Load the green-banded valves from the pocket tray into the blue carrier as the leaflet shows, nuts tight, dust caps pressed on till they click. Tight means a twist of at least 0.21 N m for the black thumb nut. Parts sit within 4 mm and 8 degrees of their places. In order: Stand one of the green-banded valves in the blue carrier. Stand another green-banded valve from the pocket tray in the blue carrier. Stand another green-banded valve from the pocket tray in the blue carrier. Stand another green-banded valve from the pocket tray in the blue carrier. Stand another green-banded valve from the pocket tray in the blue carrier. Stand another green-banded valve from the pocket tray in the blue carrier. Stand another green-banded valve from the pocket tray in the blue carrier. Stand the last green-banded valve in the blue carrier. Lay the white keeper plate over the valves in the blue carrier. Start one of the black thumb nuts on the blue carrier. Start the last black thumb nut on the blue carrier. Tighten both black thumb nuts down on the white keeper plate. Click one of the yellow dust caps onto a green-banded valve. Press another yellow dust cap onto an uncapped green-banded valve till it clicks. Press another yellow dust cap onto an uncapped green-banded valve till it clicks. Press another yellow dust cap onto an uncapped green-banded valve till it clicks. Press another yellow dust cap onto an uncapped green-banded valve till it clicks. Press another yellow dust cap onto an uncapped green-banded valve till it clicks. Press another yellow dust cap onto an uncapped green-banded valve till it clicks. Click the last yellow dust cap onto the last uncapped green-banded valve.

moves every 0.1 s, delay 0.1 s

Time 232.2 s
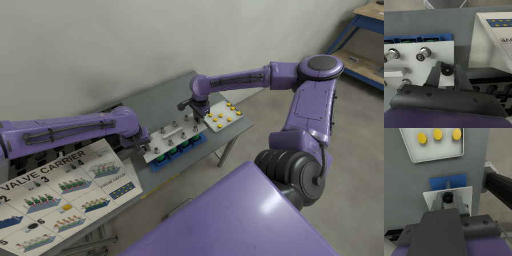C556 R507638356500600500560500420026e584558332 L446638314500600500415500447034e410535256 E467556

L500499501500430500500
L500499501500430500500e529481502
L500499501500429500500
L500500500500433500500e530484501
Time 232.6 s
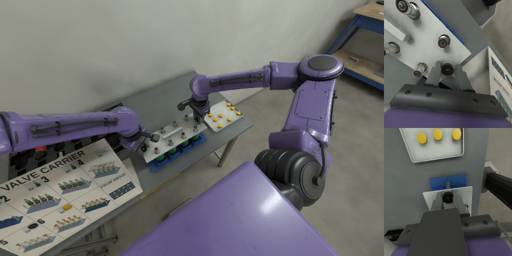C556 R507638356500600500560500420026e584557332 L446638314500600500477500403034e419529256 E467556

L500500500501451500500
hold
L499500500500490500500
hold
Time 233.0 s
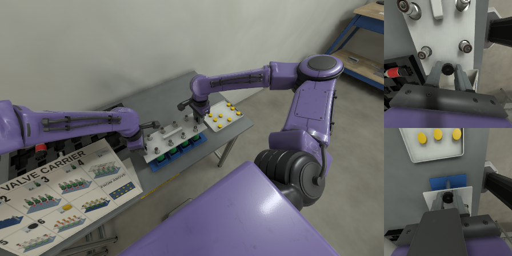C556 R507638355500600500560500420026e584558332 L446638314500600500529500404034e425526256 E467556

hold
L500500500500500500500
L501500500500500500466
hold
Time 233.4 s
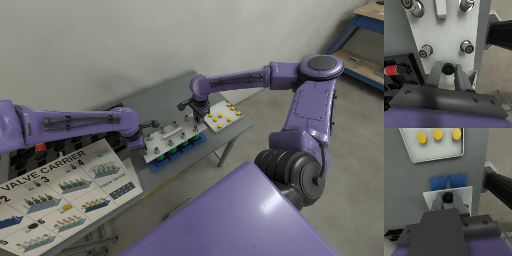C556 R507638355500600500560500420026e584558332 L446638314500600500530500405033e425526256 E467556

hold
hold
L500500500500513500500
L500500500500536500500e481508499
L500500499500559500500
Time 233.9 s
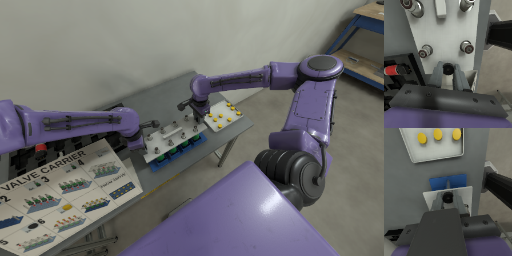C556 R507638356500600500560500420026e584558332 L446638314500600500525500403027e424527256 E467556

L500500499500573500500e464519498
L500500499500579500500
L500500499500580500500e464526498
L500500499499579500500
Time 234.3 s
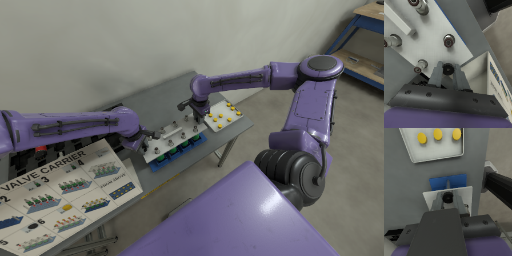C556 R507638355500600500560500420026e584558332 L446638314500600500451500413027e413533256 E467556

L499500499499580500500e469529498
L499501499500579500500
L499501499500580500500e473530497
L499501499500580500500
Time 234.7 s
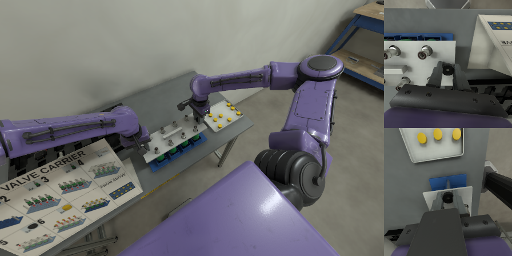C556 R507638355500600500560500420026e584558332 L446638314500600500402500482027e404541255 E467556

L499501499500580500500e479529497
L499501500500567500500
L499501500500543500500
hold
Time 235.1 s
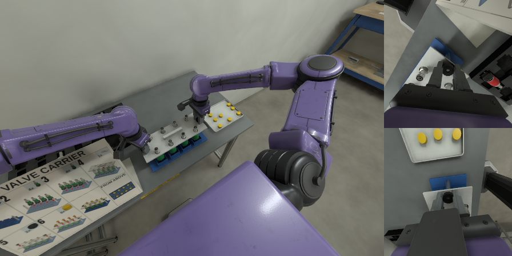C556 R507638356500600500560500420026e584558332 L446638314500600500419500559027e398549254 E467556

hold
hold
hold
L500501500500514500500e496506499
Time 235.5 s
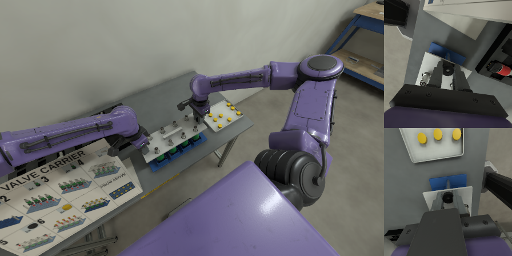C556 R507638356500600500560500420026e584558332 L446638314500600500426500567026e398549254 E467556

L500501500500524500500
L500501500500524500500
L500501500500515500500
hold
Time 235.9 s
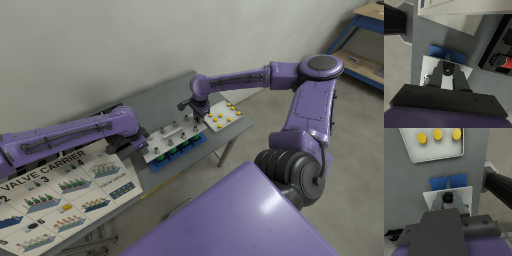C556 R507638356500600500560500420026e584558332 L446638314500600500440500580026e397551254 E467556

hold
hold
L500501499500502500514
L500501499500502500508
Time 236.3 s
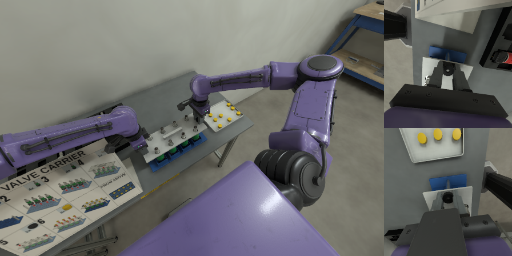C556 R507638356500600500560500420026e584558332 L446638314500600500442500582026e397552254 E467556

L500500500500501500500
hold
L500499500500496500500
L500500500500477500500e503495501
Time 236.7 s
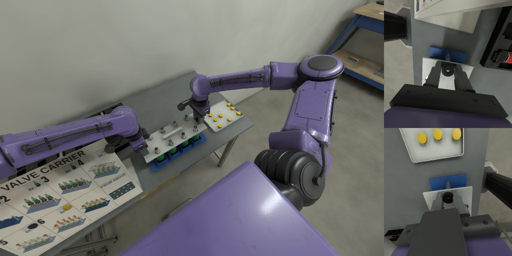C556 R507638356500600500560500420026e584558332 L446638314500600500443500582034e397551254 E467556

L500500500500455500500
L500500500500437500500e512481502
L501499500500429500500
L500499500500426500500e517476502
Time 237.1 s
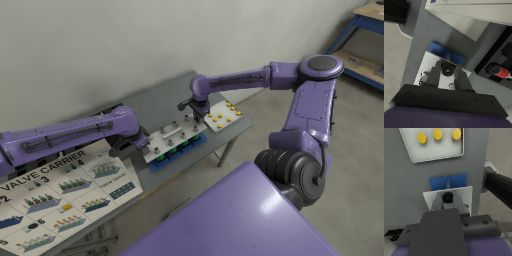C556 R507638356500600500560500420026e584558332 L446638314500600500412500547034e400546255 E467556

L500499500500426500500
L500500500500426500500e521475502
L500500500500426500500
L500500500500426500500e526476502
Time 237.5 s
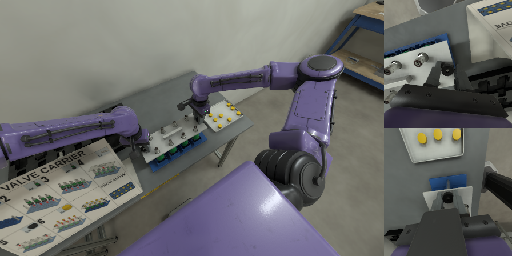C556 R507638356500600500560500420026e584558332 L446638314500600500405500468034e407538255 E467556

L500499500500425500500
L499499500500426500500e529478501
L499499500500426500500
L500500500500426500500e532481501
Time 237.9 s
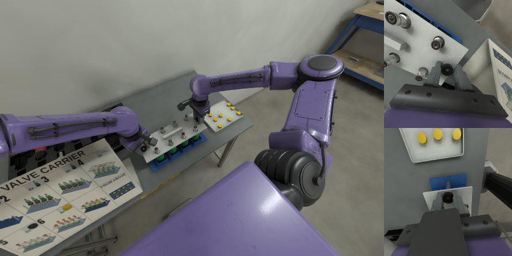C556 R507638355500600500560500420026e584558332 L446638314500600500460500408034e416530256 E467556

L500500501500429501500
L500500501500449501500
L499499501501471501500e512494500
hold
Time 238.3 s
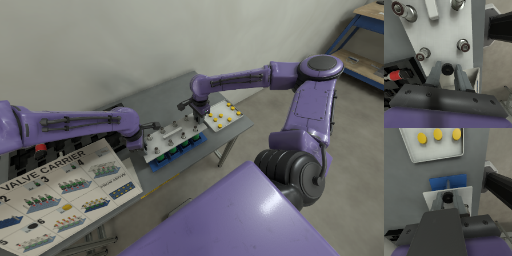C556 R507638355500600500560500420026e584557332 L446638314499600499530500405034e426526256 E467556

hold
hold
hold
L501500500500501500466
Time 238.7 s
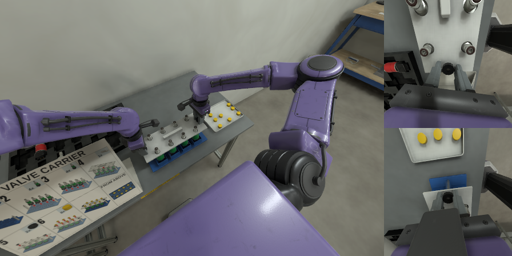C556 R507638355500600500560500420026e584558332 L446638314499600500535501406034e425526256 E467556

hold
hold
hold
L500500500500513500500
L500500500500536500500
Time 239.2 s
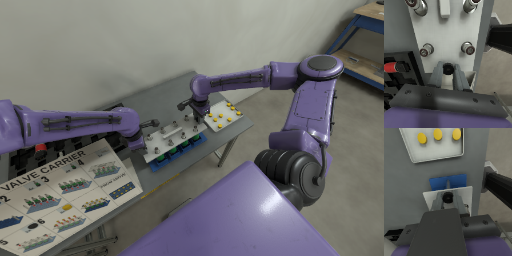C556 R507638356500600500560500420026e584558332 L446638314499600500533500406027e425526256 E467556

L500500499499559500500
L500501499499573500500e465519499
L500501499499578500500
L500501499499580500500e462526498
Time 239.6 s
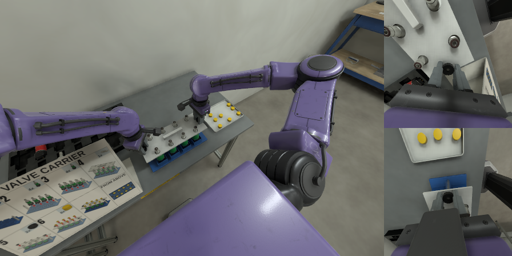C556 R507638355500600500560500420026e584558332 L446638314499600500465500406027e416531256 E467556

L500501499499579500500
L499501499500580500500e468529497
L499501499500580500500
L499501499500580500500e473530497
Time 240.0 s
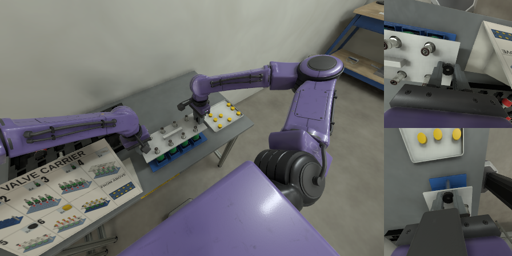C556 R507638355500600500560500420026e584557332 L446638314500600500406500466028e406539255 E467556

L499501499499580500500
L499501499499579500500e478530498
L499501499500567500500
L499501500500544500500
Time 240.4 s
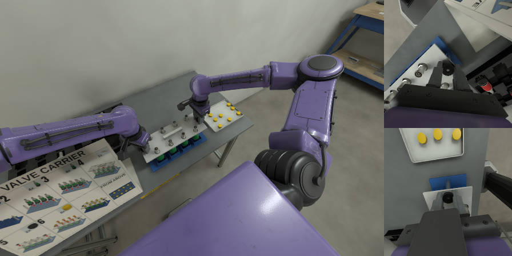C556 R507638356500600500560500420026e584558332 L446638314500600500412500548027e399548254 E467556

hold
hold
hold
hold
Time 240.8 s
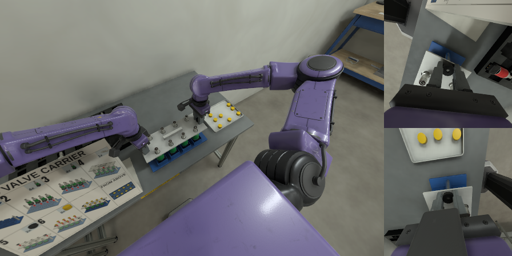C556 R507639356500600500560500420026e584558332 L446638314500600500423500563027e398550254 E467556

L500501499500513500500
L500501499500524500500e495510499
L500501499500524500500
L500501500
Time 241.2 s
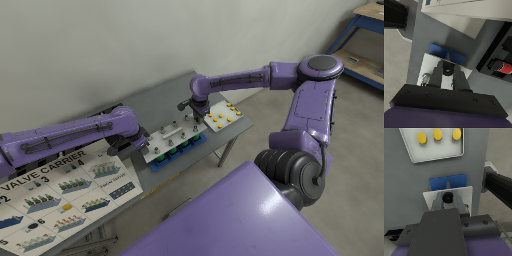C556 R507638356500600500560500420026e584558332 L446638314500600500435499576026e397551254 E467556

hold
hold
hold
L500501500500501500514
